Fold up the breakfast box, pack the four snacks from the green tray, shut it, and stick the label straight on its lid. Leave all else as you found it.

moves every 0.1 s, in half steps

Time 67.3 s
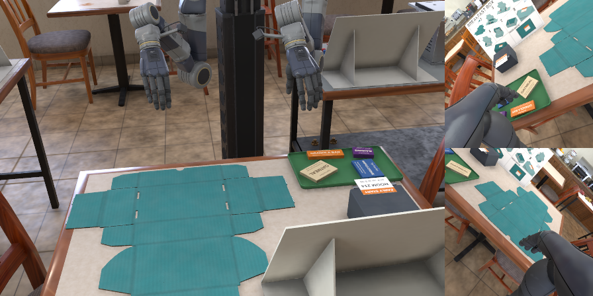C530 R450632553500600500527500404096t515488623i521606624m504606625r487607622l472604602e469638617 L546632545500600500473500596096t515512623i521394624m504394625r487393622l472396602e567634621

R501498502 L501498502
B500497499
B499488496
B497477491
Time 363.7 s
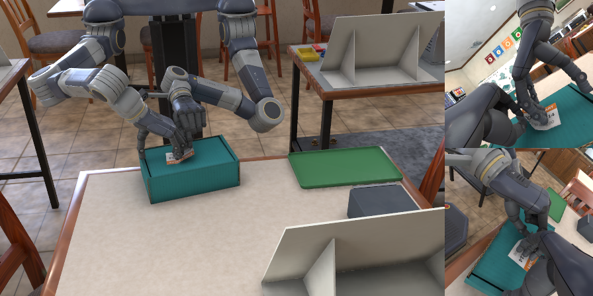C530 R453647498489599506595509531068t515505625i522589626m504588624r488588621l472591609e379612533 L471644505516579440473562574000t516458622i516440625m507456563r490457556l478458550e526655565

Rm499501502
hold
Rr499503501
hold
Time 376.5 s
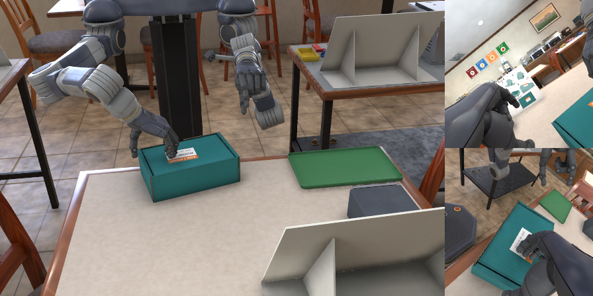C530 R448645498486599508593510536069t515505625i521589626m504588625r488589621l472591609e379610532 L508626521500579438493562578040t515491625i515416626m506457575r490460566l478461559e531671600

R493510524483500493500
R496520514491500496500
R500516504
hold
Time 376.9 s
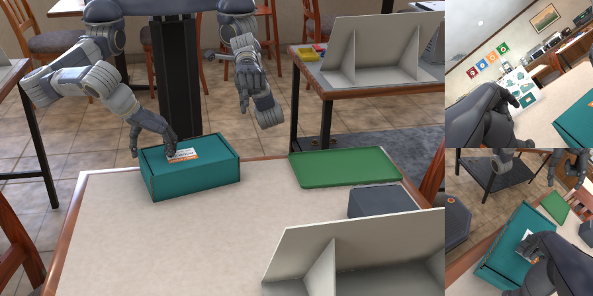C530 R447647501490599499593510536068t515505625i521589626m504587625r488589621l472591609e373613535 L508626521500578438493562578040t515491625i515416626m506457575r490460566l478461559e531671600

R498496501
R496486500m500502501e499486498
R478468498e489476501
R459454495e480476506
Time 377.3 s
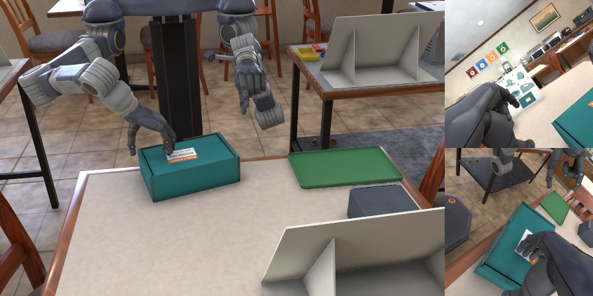C530 R445644500489599500593510536069t515505625i521589626m504589625r488589621l472591609e372611535 L508626521500578438493562578040t515491625i515416626m506457575r490460566l478461559e532671600

R445450495e475476509
R439452496e473474510
R434456499
R429460504
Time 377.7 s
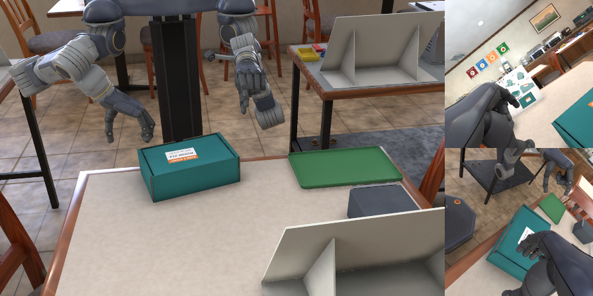C530 R432633499489599500593510535069t515505625i521589626m504589626r488589621l472591609e365606538 L508626521500578438493562578040t515491625i515416626m506457575r490460566l478461559e532671600

R424462507
R425464509e460478526
R452478508e471472518
R484492504e490486507
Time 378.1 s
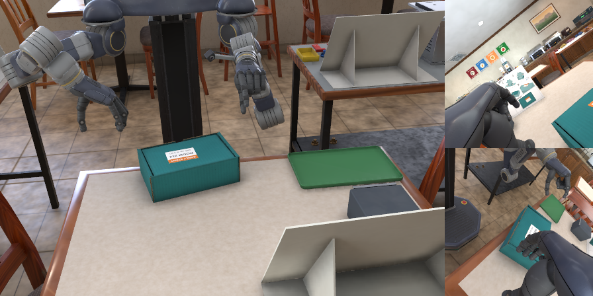C530 R418627501490599499593510535069t515505625i521589626m504589626r488589621l472591609e357602543 L508626521500578438493562578040t515491625i515416626m506457575r490460566l478461559e531671600

Re502498499
hold
hold
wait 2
L500498504
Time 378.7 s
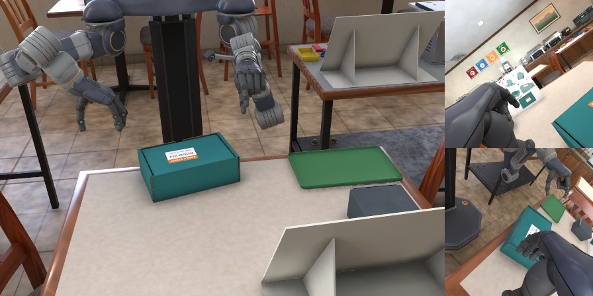C530 R418627501489599500593510536069t515505625i521589626m504589626r488589621l472591609e357602543 L508626521500578438493562578040t515491625i515416626m506457575r490460566l478461559e531671600

hold
hold
hold
hold
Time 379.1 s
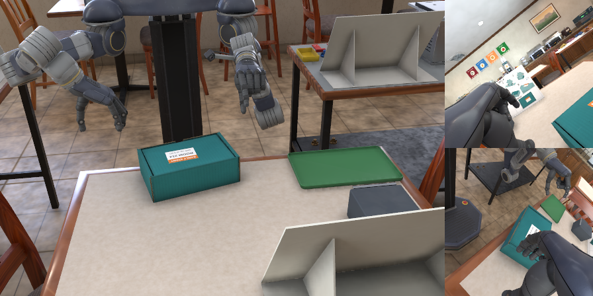C530 R418627501489599500593510536069t515505625i521589626m504589626r488589621l472591609e357602543 L508626521500578438493562578040t515491625i515416626m506457575r490460566l478461559e531671600

hold
hold
hold
hold
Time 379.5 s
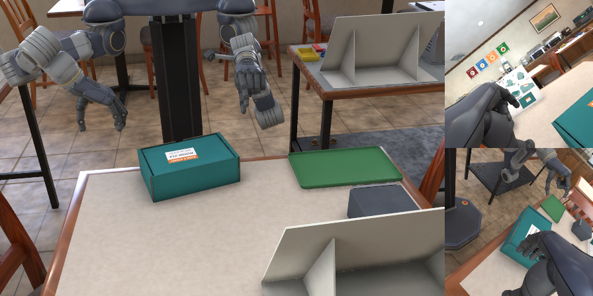C530 R418627501489599500593510536069t515505625i521589626m504589626r488589621l472591609e357602543 L508626521500578438493562578040t515491625i515416626m506457575r490460566l478461559e531671600

done
